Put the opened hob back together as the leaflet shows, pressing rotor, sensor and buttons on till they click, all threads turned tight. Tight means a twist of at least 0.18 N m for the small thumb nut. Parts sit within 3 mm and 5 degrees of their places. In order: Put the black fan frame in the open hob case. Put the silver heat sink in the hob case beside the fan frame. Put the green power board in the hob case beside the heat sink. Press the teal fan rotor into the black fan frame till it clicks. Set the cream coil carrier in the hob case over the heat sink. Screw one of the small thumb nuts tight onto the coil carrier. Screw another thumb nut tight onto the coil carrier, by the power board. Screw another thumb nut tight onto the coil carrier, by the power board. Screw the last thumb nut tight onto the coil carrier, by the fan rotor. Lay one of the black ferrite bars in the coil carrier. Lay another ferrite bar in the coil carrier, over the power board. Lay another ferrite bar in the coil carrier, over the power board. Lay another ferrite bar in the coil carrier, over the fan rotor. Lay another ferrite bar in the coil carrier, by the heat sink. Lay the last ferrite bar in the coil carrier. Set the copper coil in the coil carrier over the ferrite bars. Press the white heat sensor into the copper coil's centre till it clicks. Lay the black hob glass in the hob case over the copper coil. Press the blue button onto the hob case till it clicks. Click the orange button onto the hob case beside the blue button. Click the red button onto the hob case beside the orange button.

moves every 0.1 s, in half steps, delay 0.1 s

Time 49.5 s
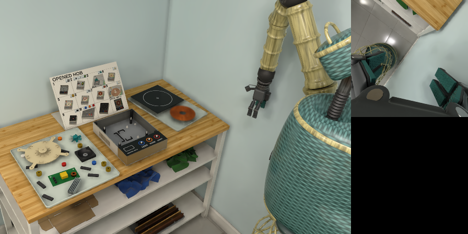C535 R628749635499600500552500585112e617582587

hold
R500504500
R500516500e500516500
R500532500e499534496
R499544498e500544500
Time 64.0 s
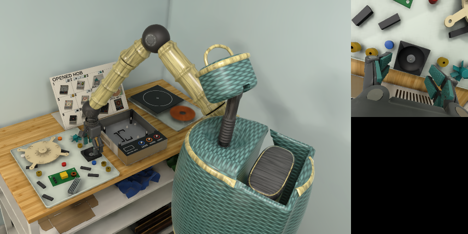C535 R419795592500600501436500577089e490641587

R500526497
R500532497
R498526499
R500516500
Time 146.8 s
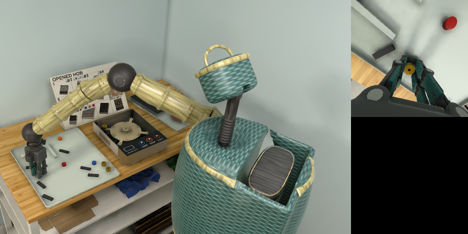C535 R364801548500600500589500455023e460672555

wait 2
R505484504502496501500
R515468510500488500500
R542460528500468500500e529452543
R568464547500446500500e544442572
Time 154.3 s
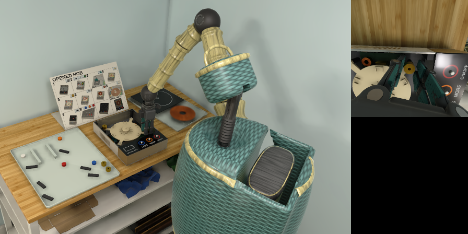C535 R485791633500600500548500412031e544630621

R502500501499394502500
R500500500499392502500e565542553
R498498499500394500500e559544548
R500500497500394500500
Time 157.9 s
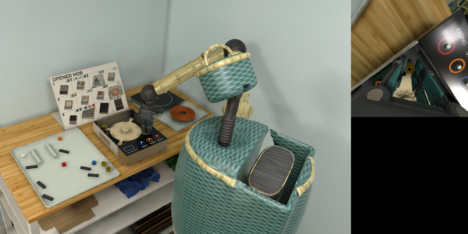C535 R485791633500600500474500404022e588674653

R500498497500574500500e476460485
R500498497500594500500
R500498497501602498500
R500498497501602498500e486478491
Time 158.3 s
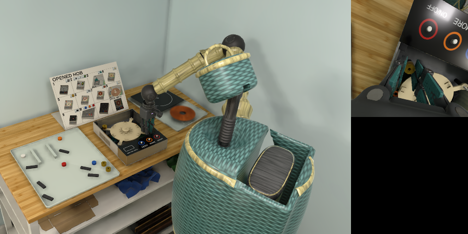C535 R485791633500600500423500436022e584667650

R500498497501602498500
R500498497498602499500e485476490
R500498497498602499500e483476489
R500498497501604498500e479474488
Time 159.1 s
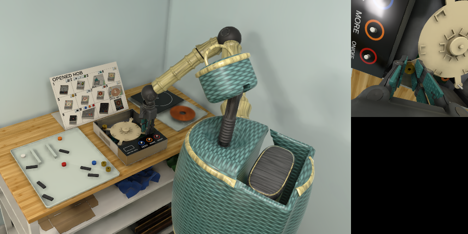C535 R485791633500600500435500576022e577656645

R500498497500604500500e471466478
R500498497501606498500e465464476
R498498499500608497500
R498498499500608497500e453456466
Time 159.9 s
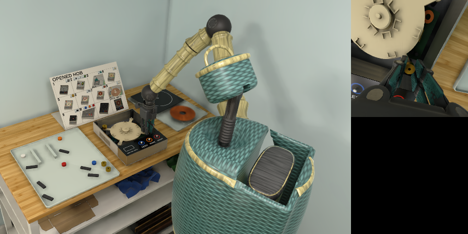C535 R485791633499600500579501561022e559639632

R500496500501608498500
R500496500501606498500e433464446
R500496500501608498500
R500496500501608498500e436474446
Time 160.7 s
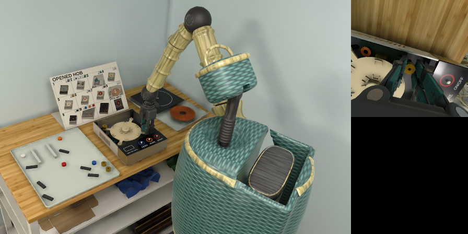C535 R485791633500600499555500416022e533626610

R500496500501548498510
R500496500501522498508
hold
hold
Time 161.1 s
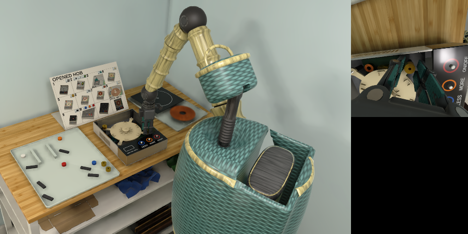C535 R485791633500600500526500404030e527624605

R500500500500488500500
R500500500500464500500
R501500498500436500500e532506530
R501500498500410500500
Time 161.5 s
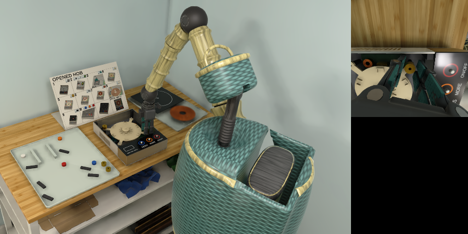C535 R485791633500600500539500408030e528624606

R500500500499394502500e558516549
R498500499499388502500e566522556
R500500497500386500500e567526557
R501500498500384500500
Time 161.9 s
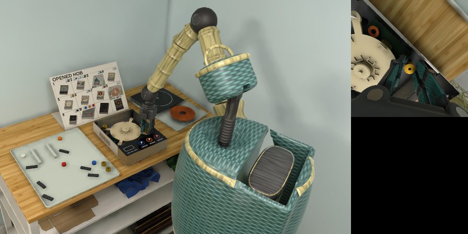C535 R485791633500600500595500470030e540628616

R500500500500386500500e572538558
R498500499499386502500
R498500499499388502500
R501500498500388500500e561546549
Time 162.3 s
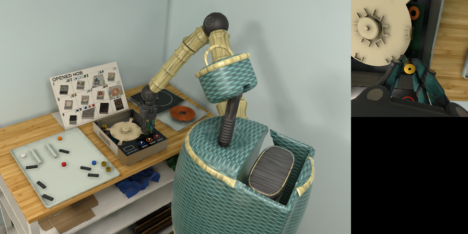C535 R485791633500600500589500545030e555636629

R500500497500386500500
R498500499499390502500e551548538
R498500499499392502500e547546534
R501500498500394500500e541542529
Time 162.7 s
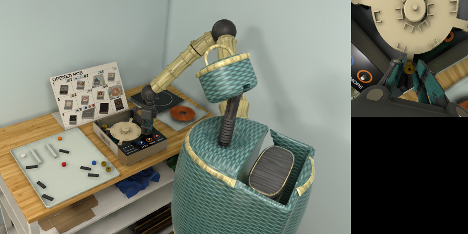C535 R485791633500600500515500599030e568646639

R501500498500394500500
R500500497500396500500e529536522
R498498499500398500500
R498500499499396502500e527534518
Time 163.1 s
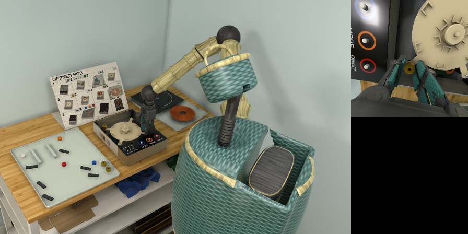C535 R485791633500600500447500585030e575654644

R498500499499396502500
R501500498500396500500e521530515
R500498497500396500500
R500500497499396502500e517526511
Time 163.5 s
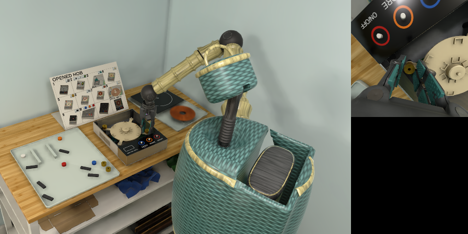C535 R485791633500600500401500512030e580661648

R500500500499398502500
R500500500499404502500e514522509
R498500499500422500500
R498500499500446500488e506512505
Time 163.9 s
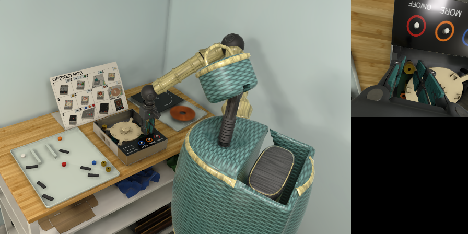C535 R485791633500600499419500442030e583666650

R498498499500474500500
hold
hold
hold
hold
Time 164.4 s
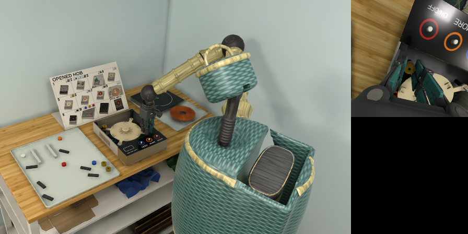C535 R485791633501600500430500428022e584668651

R500498497500524500500
R500498497500552500500e500492497
R500498497500576500500
R500498497500594500500e489480491
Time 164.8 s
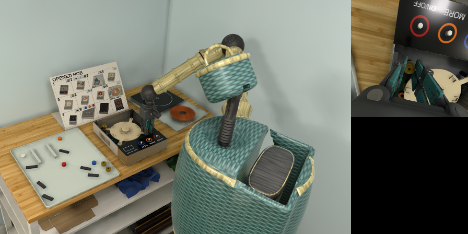C535 R485791633500600499414500449022e584667650

R500498497501602498500e486478491
R500498497501604498500
R500498497501604498500e479472488
R500498497501604498500
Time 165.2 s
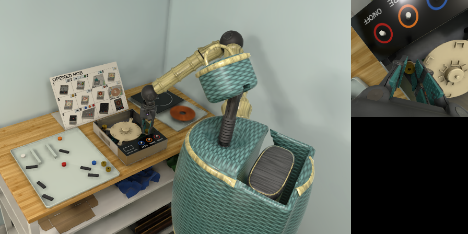C535 R485791633499600500403500524022e581662648

R500498497501604498500e476472485
R500498497500604497500
R501498498498604499500e471470481
R501498498501604498500e471470481
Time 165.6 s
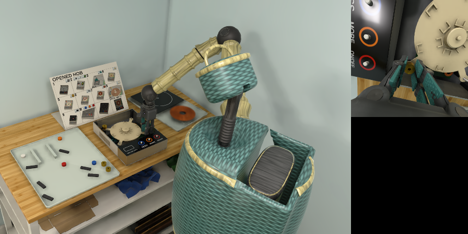C535 R485791633499600500449500586022e576655645

R501498498501604498500
R498498499501606498500
R498498499501608498500e458458469
R500498500501612498500
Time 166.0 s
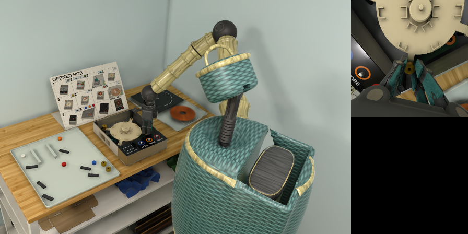C535 R485791633499600500516500599022e569647640

R501498498500614500500
R500498500501612498500e441454455
R500498500500616497500
R500498500501614498500e433456446
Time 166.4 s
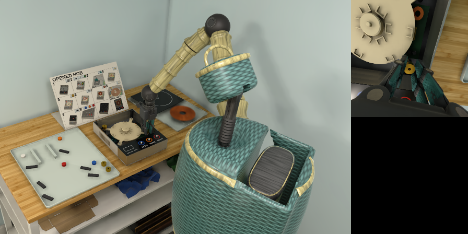C535 R485791633500600500590500543022e558638631

R500498500501614498500
R500498500501614498500
R500498500503614497500e428468439
R500498500503614497500
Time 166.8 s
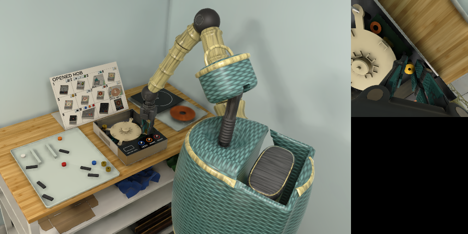C535 R485791633499600499595501468022e543629620

R502498501501612498500
R502496501501592498500
R502496501501568498510e465492470
R502496501501536498508
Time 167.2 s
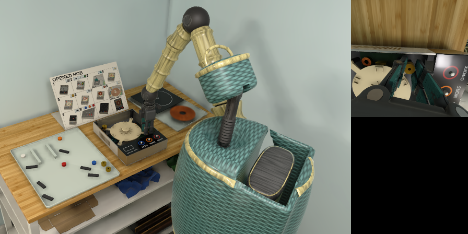C535 R485791633500600500537500407022e530625609

hold
hold
hold
R498502499500478500500
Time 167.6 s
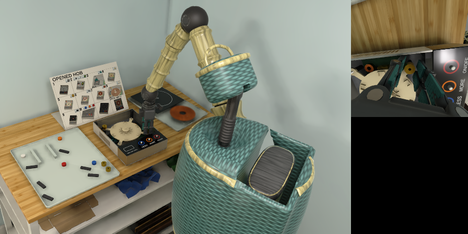C535 R485791633500600500527500404030e528624607

R498500499500452500500
R501500498498422499500e540510534
R501500498498398499500
R500500500499388502500e564520554
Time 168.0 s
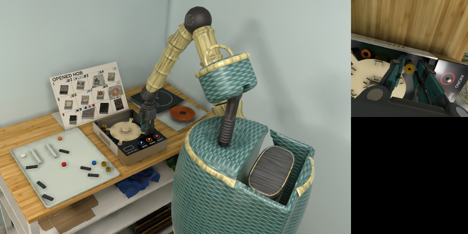C535 R485791633501600500559500419030e533626611

R498500499499388502500e569526558
R500500497500388500500
R500500500500386500500e570536557
R498500499499384502500
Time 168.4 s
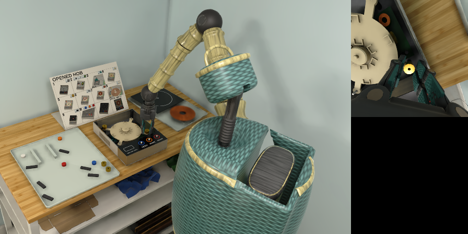C535 R485791633500600500600500491030e546631622

R500500500499386502500e568546555
R501500498500390500500e561546549
R500500497500390500500
R498500496499392502500e550546537
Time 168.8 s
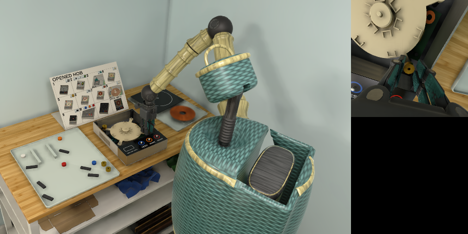C535 R485791633500600500563500578030e562641634

R498500499499392502500
R500500500500394500500e541542529
R501500498500396500500
R500500497499396502500e533538523
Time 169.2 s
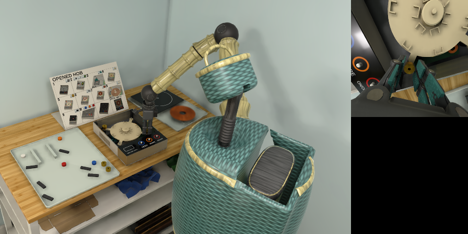C535 R485791633500600500486500599030e572650642

R498498499499396502500e529536522
R500500500500396500500e526534519
R498500499500396500500
R500500497499398502500e521528512
